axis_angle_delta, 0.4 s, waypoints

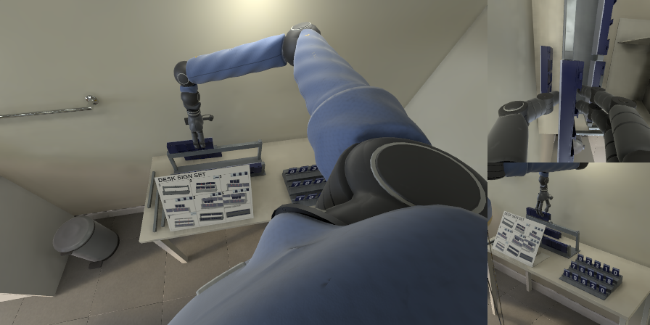R 797 -341 231, 0 3 -100, -85 52 2, 27, tips 0 -25 175, 15 25 178, -15 24 177. Base. Head -41 52. Camera 115 -57 953, 46 -40 -79, -65 -76 0

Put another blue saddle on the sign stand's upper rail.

position: 0.0 0.0 -1.5; rotation: -0.57 -0.82 0.00 0.2; gripper: 1.2; thumb: 0.0 3.3 -1.6; index: 0.0 -2.8 -1.1; middle: 0.0 -2.6 -1.1
base: 0.0 0.0 0.0
head: 0.2 0.0
